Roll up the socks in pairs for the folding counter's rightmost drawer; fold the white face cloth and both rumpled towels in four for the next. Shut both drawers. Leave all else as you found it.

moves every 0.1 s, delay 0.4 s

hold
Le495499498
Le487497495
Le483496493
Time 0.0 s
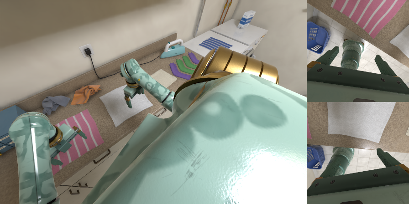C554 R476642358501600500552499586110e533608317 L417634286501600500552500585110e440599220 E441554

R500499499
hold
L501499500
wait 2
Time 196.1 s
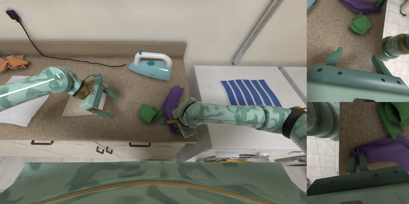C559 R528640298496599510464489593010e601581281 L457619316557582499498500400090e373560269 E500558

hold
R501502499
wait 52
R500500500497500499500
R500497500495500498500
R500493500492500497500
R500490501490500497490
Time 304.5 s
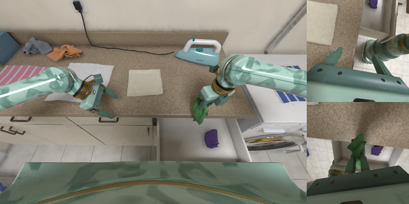C559 R553618312486599498596514525014e622554276 L457619316557582499498500400090e373561269 E500558

R491510483498507508500
R493515487498505507500
R495519492499504506500
R497523495500503505500
R498524497500502504500
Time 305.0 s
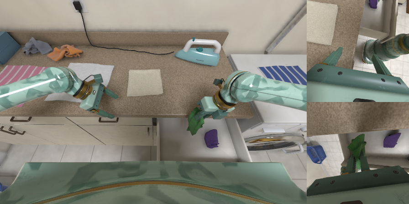C559 R547622301471596498595530509014e626557268 L457619316557582499498500400090e373561269 E500558

R498524497500501504500
R497524498500501505500
R497524497500501505500
R498524497500501504500
R498524498500502504500
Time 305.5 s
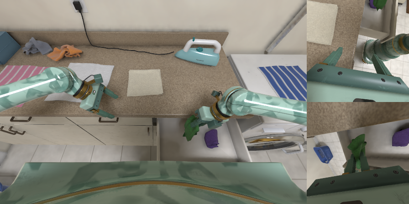C559 R545633298462593498593538504014e626562265 L457619316557582499498500400090e373561269 E500558

R498524498500502505500
R498525498500502505500
R498525497500501504500
R498524498500501504500
R497523498501501505500
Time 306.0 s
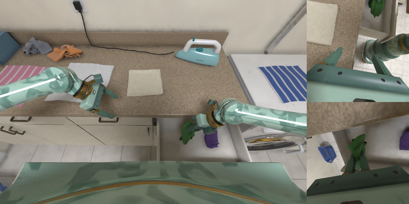C559 R544646297455589499589545502014e625568262 L457619316557582499498500400090e373561269 E500558

R494522498500502506500
R492521498500502507500
R487519499500501509500
R484518499500500510500
R481516500500500510500
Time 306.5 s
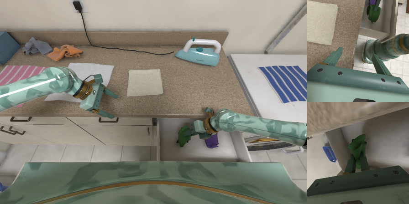C559 R542659296447585500585553500014e622575261 L457619316557582499498500400090e373561269 E500558

R479514500501501509500
R479512500501501507500
R481510499500500505500
R485507500500500503500
R490505500500500502500
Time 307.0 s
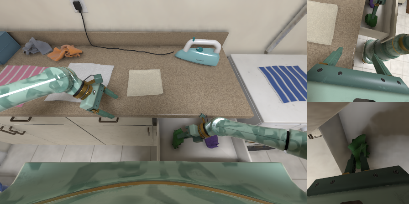C559 R533669295433575500575567499014e615584260 L457619316557582499498500400090e373561269 E500558

R495502500
hold
hold
hold
hold
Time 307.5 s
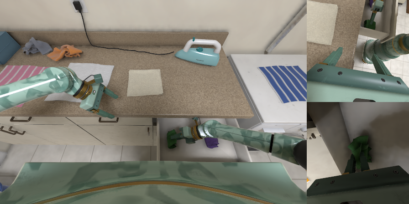C559 R527672295429571500571571499014e610589260 L457619316557582499498500400090e374561269 E500558

R500500500
R501501500
R503501500500500501500
R504502500
R505503500
R505503500501500501500
R505503500
R505503499
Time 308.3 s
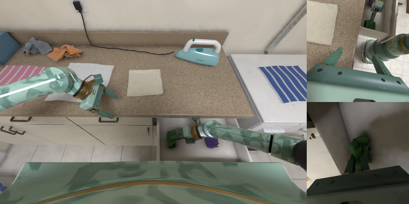C559 R527673296429570500570571499014e610589259 L457619316557582499498500400090e373561269 E500558

R505503499
R505503500500501500500
R505503500e502499500
R505503500
R506502500500501500500
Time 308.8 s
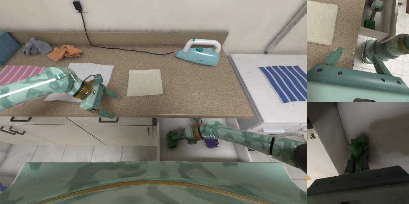C559 R530674295428569500569572500014e610590258 L457619316557582499498500400090e373561269 E500558

R505502499
R504502499
hold
hold
hold
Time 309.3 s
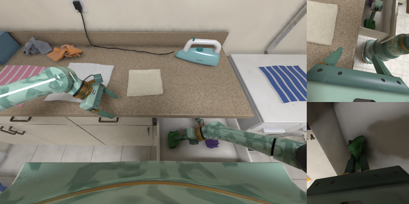C559 R533676295428569502569572499014e611590257 L457619316557582499498500400090e373560268 E500558

hold
R501501500500500496507
R503502500500500492512
R503502500500500490500
R503502499499500489506
R503501499499500490500
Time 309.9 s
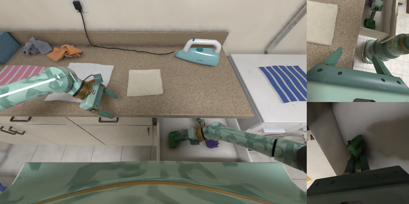C559 R533676295428570502570572499014e611589257 L457619316557582499498500400090e373561269 E500558

R503501499500500490505
R503501499500500491500
R504501499499500491506e498497508
R503501500499500491500
R504501500500500490505
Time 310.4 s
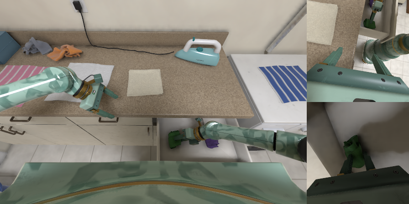C559 R535677295442581501581558498037e612585263 L457619316557582499498500400090e373561269 E500558

R504501500500500491500
R505501500500500492500
R503500500500500494500
hold
hold
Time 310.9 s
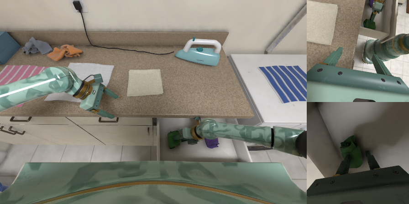C559 R537677295457590501590543498047e611585266 L457619316557582499498500400090e374561269 E500558

hold
R500497500
R501494500500500499500
R502491499500499498500
R503489499500499497500
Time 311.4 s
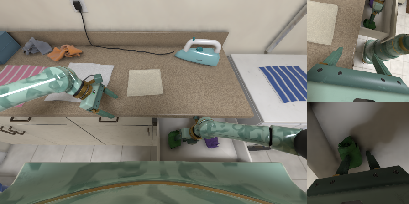C559 R538678295463593501593537498047e610585267 L457619316557582499498500400090e373561269 E500558

R503486500500499497500
R502485500500499497500
R502485499500499496500
R502485499500499495500
R501485499500498493500
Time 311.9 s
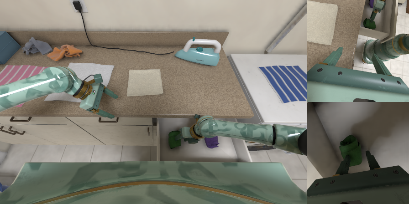C559 R539673295466594501594534499047e612583267 L457619316557582499498500400090e373561269 E500558

R500485498500498492500
R499486497500498491500
R499486498500498491500
R499485498500498490500
R499485498500498490500
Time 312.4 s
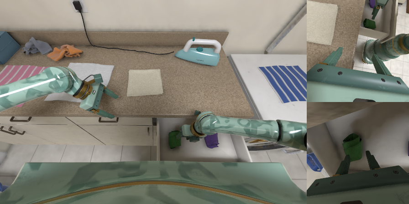C559 R539665295476597500597524501047e613580269 L457619316557582499498500400090e373561269 E500558

R500486497500498491500
R500487497500498492503
R500490498500498493500
R499493499500499495500
hold
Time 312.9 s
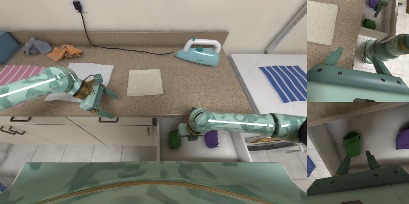C559 R539657293492600500600508505047e609579275 L457619316557582499498500400090e373561268 E500558

R500499500500499499500
hold
R500499499500500500500
hold
hold
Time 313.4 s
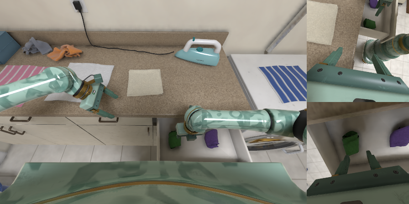C559 R539654293500600500600500507050e607579278 L457619316557582499498500400090e373561269 E500558

R506498499502500500497
R511496497504501500492
R518493495507501500500
R523490493509501501495
R527488492511501501500
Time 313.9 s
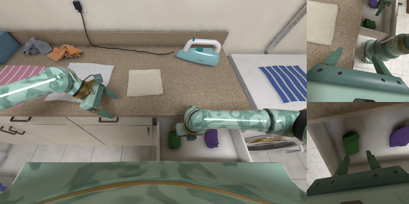C559 R540654293500600501600500507047e608578278 L457619316557582499498500400090e374561268 E500558

R529487491512502500494
R530487491512502500500
R530488491512502500495e525480471
R529491489513501500500e523479470
R528493486514501500496
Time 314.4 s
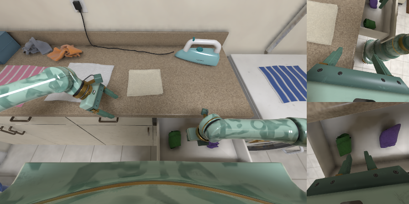C559 R552648289499598518600500505031e620573266 L457619316557582499498500400090e373561269 E500558

R527496483514502501500
R526497481515502501495
R526498481515501500500
R525498481515501500495
R525499480515501500500
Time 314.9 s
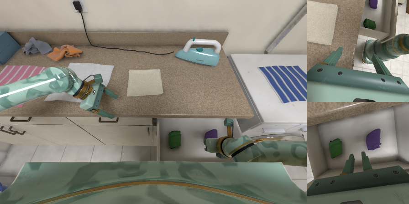C559 R567644283500592540600500502022e631563250 L457619316557582499498500400090e373561269 E500558

R524499479515501500497
R521500477514501500500
R517500475514500500500
R511501472512500500500
R507503470511500500497
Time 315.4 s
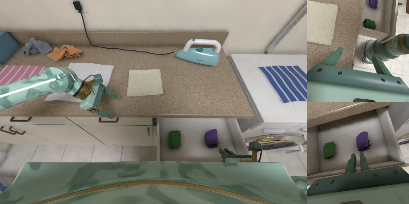C559 R580643272500578563600500499009e635555237 L457619316557582499498500400090e373561269 E500558

R505504470511500500500
R504505469510500500495e492523492
R503507472509501500500e491525493
R502511477508501499500
R500519484506500499500
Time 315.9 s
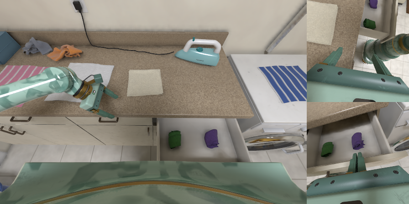C559 R585644258500563578600500500002e634560232 L457619316557582499498500400090e373561269 E500558

R499525491504500500500
R498529498503501500500e487521487
R498530502e488518485
R498526507501500500500
R498520512
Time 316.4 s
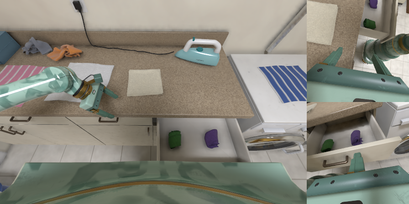C559 R586652247500552585600500500000e629572228 L457619316557582499498500400090e373560269 E500558

R498513514
R499509512
hold
hold
hold
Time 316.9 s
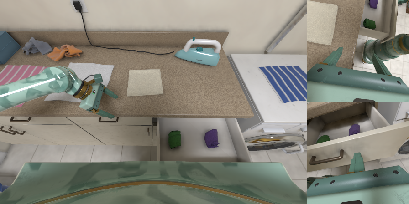C559 R585664251500550587600500499000e624580225 L457619316557582499498500400090e373560269 E500558

R500500503
R500500507
R500500512
R500499515
R500499520
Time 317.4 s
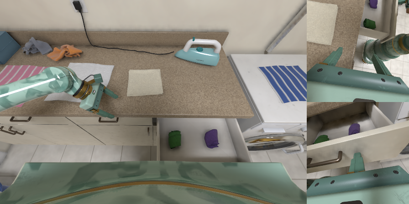C559 R585665253500550587600500499000e624580226 L457619316557582499498500400090e373560269 E500558

R500499521
R500499522
R500499521
R500499522
R500499522
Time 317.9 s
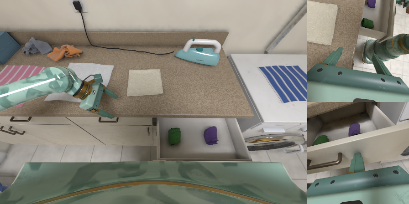C559 R585665261501551586600500499000e624579229 L457619316557582499498500400090e373560269 E500558

R500499522
R500499521e500499511
R500499521
R500499521
R500499521
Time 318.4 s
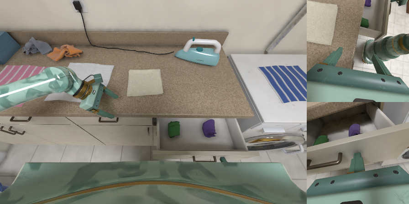C559 R585665271501551586600500499000e625578233 L457619316557582499498500400090e373560269 E500558

R500499521
R500499521
R500499521
R500499520
R500499520
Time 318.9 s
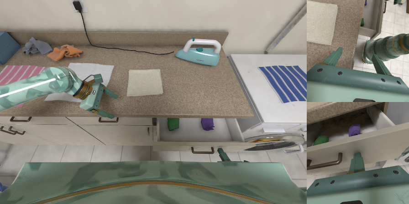C559 R585665282501550586600500499000e625578237 L457619316557582499498500400090e373561269 E500558

R500499521
R500500521
R501500521e499500511
R501500520
R501499521
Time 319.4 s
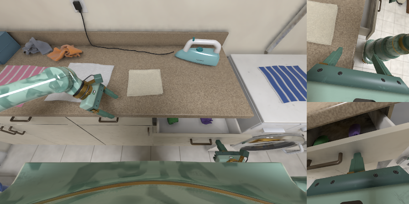C559 R585665292501551586600500499000e625578241 L457619316557582499498500400090e373561269 E500558

R500499521
R500499521
R500499520
R500500519
R500500518
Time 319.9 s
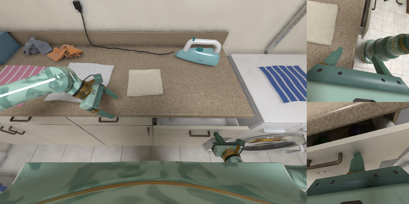C559 R586665302501551586600500499000e625578245 L457619316557582499498500400090e373560269 E500558

R500500514
R500499509
R500499505
hold
hold
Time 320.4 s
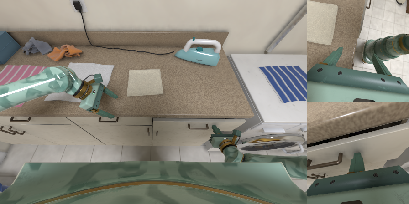C559 R586665312501550586600500499000e623578249 L457619316557582499498500400090e373560269 E500558

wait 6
R500500501
R500500503
R500500504500499500500
R500500505
R500500504
R500500505
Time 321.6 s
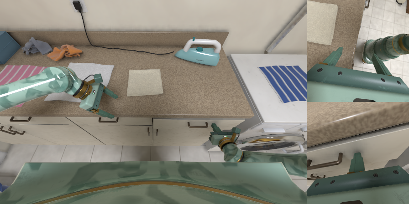C559 R586665313501550586600500499000e623578249 L457619316557582499498500400090e373560269 E500558

R500500505
R501500506e498499506
R501500505
R501500505
R501500505
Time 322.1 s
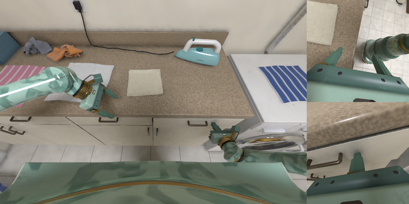C559 R586665315500550586600500500000e623578250 L457619316557582499498500400090e373560269 E500558

R501500505
R501500505
R501500505
R501500505
R501499505
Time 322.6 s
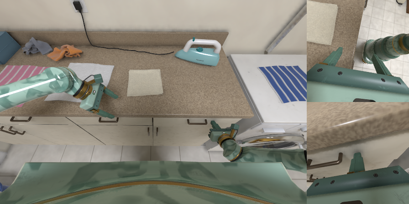C559 R586665318500550586600500500000e622578252 L457619316557582499498500400090e373561269 E500558

R501499506
R501499508501500499500
R500500501500500500500
hold
hold
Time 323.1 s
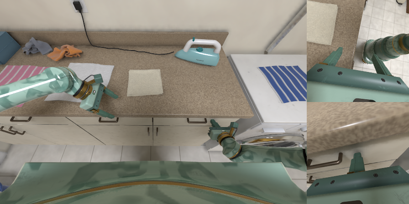C558 R586665320500551586600500500000e622578253 L457619316557582499498500400090e374561269 E500558

R500500501501500500500
hold
hold
R500499500
R501497495500500499500
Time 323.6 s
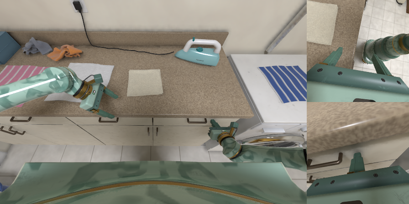C559 R586665319500551586600500500000e622578252 L457619316557582499498500400090e373561269 E500558

R501495488501500499510
R500493479501499498508
R500492475501498496500
R501492478501495493500
R501494484501493490500
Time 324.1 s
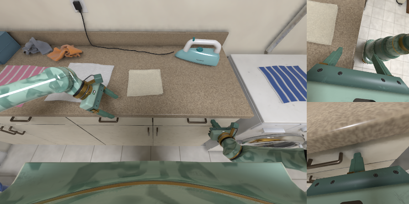C559 R586664317500550587600499500006e623578251 L457619316557582499498500400090e373561268 E500558

R501496488502492488500
R501497490502492486500
R501497491502492486500
R501497492502491486506e501497502
R501497492502491486500
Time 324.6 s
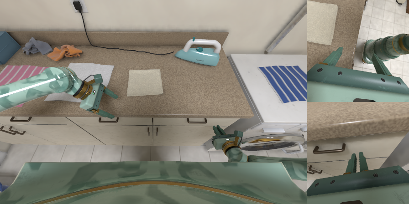C559 R586661307499548587598485509008e626575246 L457619316557582499498500400090e373561269 E500558

R501497492503491485500
R501497492503491486500
R502497492502491486504
R502497492502492486500
R501497492502492486500
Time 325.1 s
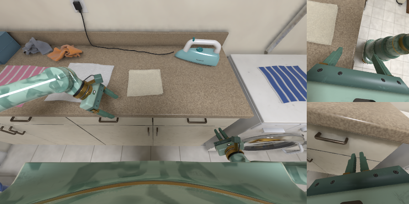C559 R587660303498546589588460523012e627574246 L457619316557582499498500400090e373561269 E500558

R500498491502491485500
R501497491502491485504
R501497492502491486500
R501497492502491486500
R501498492502491486500
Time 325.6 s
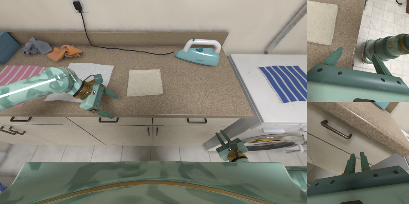C559 R587658299495544590570438534016e628573245 L457619316557582499498500400090e373561269 E500558

R501498492502492486503
R501497492503491486500e501497502
R501497491502491486500
R501497492502491486500
R501498492502492486504
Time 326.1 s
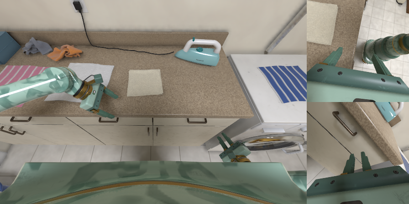C559 R588657294492542590546421541023e629571244 L457619316557582499498500400090e373561269 E500558

R501498492503491485500
R501498491502491486500
R501497492502492487500
R501497493502493488500
R500498494501494490500
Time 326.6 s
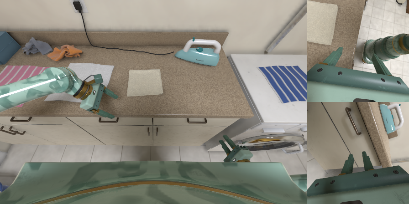C559 R588656290488542590516411543027e629570244 L457619316557582499498500400090e373561269 E500558

R500499496501496493503
hold
R500500499500499499500
hold
hold
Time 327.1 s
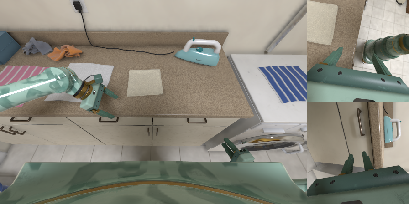C559 R589655287486542590494409542030e630568243 L457619316557582499498500400090e373561269 E500558

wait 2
B500501500
B500505499
B501510498
B502515498
R499499500 B502520497
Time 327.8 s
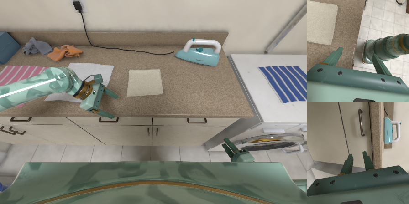C559 R588655287485542589492409542030e630568243 L457619316557582499498500400090e373561269 E500558

B503526496
B504531495
B504535495
B504539494
B505544494
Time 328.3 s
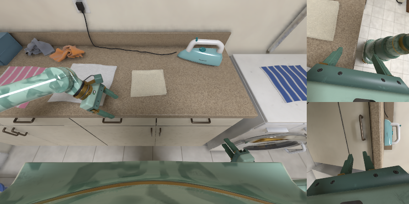C559 R588655287485542589493409542030e630568243 L457619316557582499498500400090e373561269 E500558

B505548493
B506552493
B506555492
B506558491
B507560491
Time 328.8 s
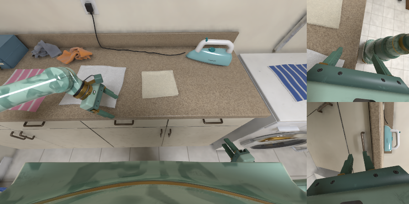C559 R588655287485542589493409542030e630568243 L457619316557582499498500400090e373561269 E500558

B507562491
B507563491
B507564491
B508565491
B508565490
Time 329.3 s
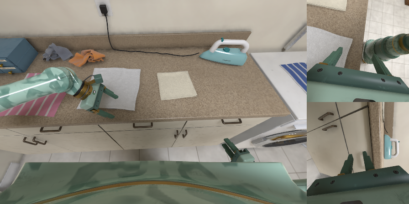C559 R589655287485542589493409542030e630568243 L457619316557582499498500400090e373561269 E500558

B508565490
B507564491
B507563491
B507562491
B507559491
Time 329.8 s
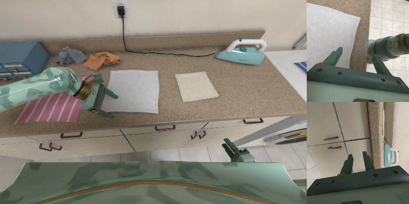C559 R589655287485542589492409542030e630568243 L457619316557582499498500400090e374561269 E500558

B506557492
B506554492
B506551492
B505547493
B505543494
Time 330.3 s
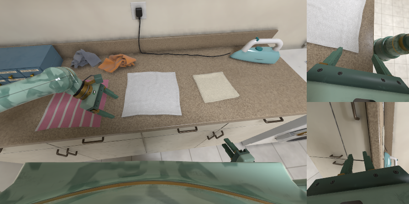C559 R589655287485542589492409542030e630568243 L457619316557582499498500400090e374561268 E500558

B504538495
B504534495
B503530496
B503525496
B502519497
